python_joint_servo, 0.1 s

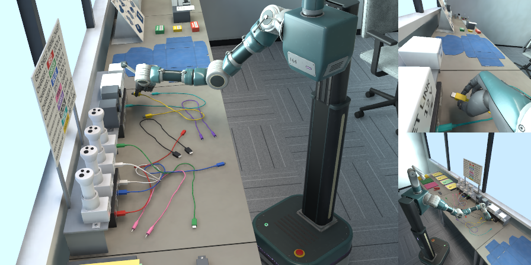R joints 28 30 32 54 -36 -81 116, 417 -706 65, 25 -38 -89, -83 -56 0, 4, tips 16 32 124, 16 59 125, 6 44 69, -10 40 60, -21 40 55. Torso joints 735. Base. Camera 1247 1087 1168, -45 -69 -57, -82 57 -5
arm.servo_j([0.482, 0.519, 0.566, 0.945, -0.630, -1.405, 2.019])
arm.gripper.move(0.004)
arm.move_thumb(0.016, 0.032, 0.124)
arm.move_index(0.016, 0.059, 0.125)
arm.move_middle(0.006, 0.044, 0.069)
arm.move_ring(-0.010, 0.040, 0.060)
arm.move_little(-0.021, 0.040, 0.055)
torso.move(0.735)
base.move(0.000, 0.000, 0.000)

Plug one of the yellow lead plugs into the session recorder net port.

arm.servo_j([0.481, 0.518, 0.566, 0.945, -0.631, -1.405, 2.020])
arm.gripper.move(0.000)
arm.move_thumb(0.017, 0.040, 0.122)
arm.move_index(0.017, 0.052, 0.123)
arm.move_middle(0.006, 0.044, 0.066)
arm.move_ring(-0.010, 0.041, 0.057)
arm.move_little(-0.021, 0.041, 0.053)
